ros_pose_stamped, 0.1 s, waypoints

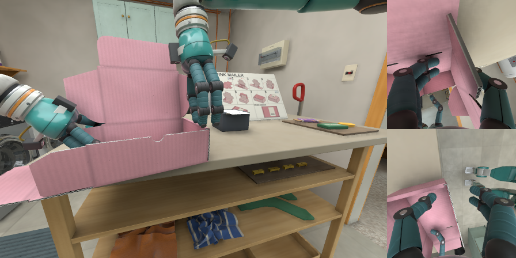R 457 -95 106, -13 -9 -99, -99 -3 13, 64, tips 0 -38 146, 12 42 147, -12 42 146. L 552 100 33, 35 -69 -63, 93 19 31, 47, tips 0 33 146, 12 -30 144, -12 -31 147. Base. Head -13 15. Camera 192 -21 151, 95 -21 -25, -22 -98 0
right_pose: {position: {x: 0.4568, y: -0.0949, z: 0.1061}, orientation: {x: 0.718, y: -0.692, z: -0.017, w: 0.076}}
right_gripper: {position: 0.0637}
right_thumb: {thumb_x: 0.0000, thumb_y: -0.0384, thumb_z: 0.1463}
right_index: {index_x: 0.0115, index_y: 0.0423, index_z: 0.1465}
right_middle: {middle_x: -0.0115, middle_y: 0.0424, middle_z: 0.1465}
left_pose: {position: {x: 0.5524, y: 0.1003, z: 0.0326}, orientation: {x: 0.619, y: 0.656, z: -0.145, w: 0.406}}
left_gripper: {position: 0.0470}
left_thumb: {thumb_x: 0.0000, thumb_y: 0.0332, thumb_z: 0.1459}
left_index: {index_x: 0.0115, index_y: -0.0303, index_z: 0.1444}
left_middle: {middle_x: -0.0115, middle_y: -0.0315, middle_z: 0.1466}
base: {forward: 0.0000, left: 0.0000, turn_left: 0.000}
head: {pan: -0.219, tilt: 0.253}

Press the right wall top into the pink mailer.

right_pose: {position: {x: 0.4572, y: -0.0930, z: 0.1101}, orientation: {x: 0.717, y: -0.691, z: -0.023, w: 0.082}}
right_gripper: {position: 0.0676}
right_thumb: {thumb_x: 0.0000, thumb_y: -0.0434, thumb_z: 0.1453}
right_index: {index_x: 0.0115, index_y: 0.0427, index_z: 0.1465}
right_middle: {middle_x: -0.0115, middle_y: 0.0426, middle_z: 0.1465}
left_pose: {position: {x: 0.5484, y: 0.1054, z: 0.0067}, orientation: {x: 0.625, y: 0.662, z: -0.132, w: 0.393}}
left_gripper: {position: 0.0682}
left_thumb: {thumb_x: 0.0000, thumb_y: 0.0333, thumb_z: 0.1456}
left_index: {index_x: 0.0115, index_y: -0.0712, index_z: 0.1433}
left_middle: {middle_x: -0.0115, middle_y: -0.0317, middle_z: 0.1466}
base: {forward: 0.0004, left: 0.0001, turn_left: 0.000}
